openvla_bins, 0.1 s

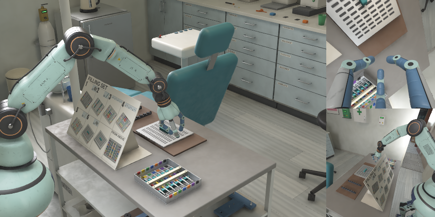R 55 99 1859, 32 80 51, 88 -5 -48, 33, tips 0 -24 147, 21 12 146, -21 13 147. Base. Camera 1015, -3 -90 -44

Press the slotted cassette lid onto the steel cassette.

128 124 138 124 118 118 58 128 128 128 128 128 128 128 128 128 128 128 128
